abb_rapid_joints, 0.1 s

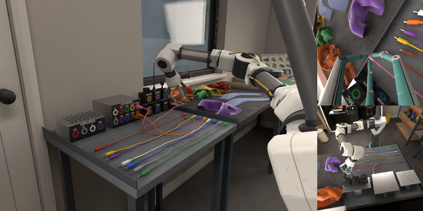R joints 140 38 -112 60 -103 107 102, 757 -440 58, 1 -55 -83, 0 83 -55, 11, tips 0 -11 198, 11 5 199, -11 6 199. Torso joints 99. Base. Camera 88 523 357, 64 -72 -26, -75 -66 0
MoveAbsJ [140.1,37.9,-111.7,59.7,-102.9,106.5,101.9], vmax, fine, tool0;
g_MoveTo 11.3;
Set_thumb [0.0,-11.4,198.4];
Set_index [11.0,5.0,199.4];
Set_middle [-11.4,5.7,198.7];
Set_torso [99.1];
Set_base [0.0,0.0,0.0];

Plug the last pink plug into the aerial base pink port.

MoveAbsJ [139.1,39.2,-111.8,60.7,-103.2,105.2,102.1], vmax, fine, tool0;
g_MoveTo 7.9;
Set_thumb [0.0,-11.5,198.6];
Set_index [7.2,4.6,198.1];
Set_middle [-8.8,4.9,198.0];
Set_base [-0.1,0.0,0.0];
